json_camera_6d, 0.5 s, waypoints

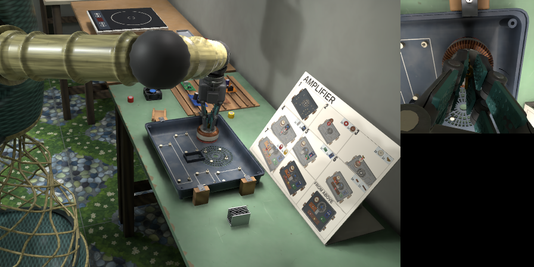R 27 -38 1424, -8 83 55, 100 5 7, 9. Base. Camera 822, 8 -83 -55
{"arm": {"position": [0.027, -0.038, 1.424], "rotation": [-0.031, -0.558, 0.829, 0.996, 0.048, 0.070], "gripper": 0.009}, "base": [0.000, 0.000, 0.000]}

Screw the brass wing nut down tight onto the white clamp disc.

{"arm": {"position": [0.027, -0.035, 1.426], "rotation": [-0.493, -0.520, 0.697, 0.866, -0.215, 0.452], "gripper": 0.048}, "base": [0.000, 0.000, 0.000]}
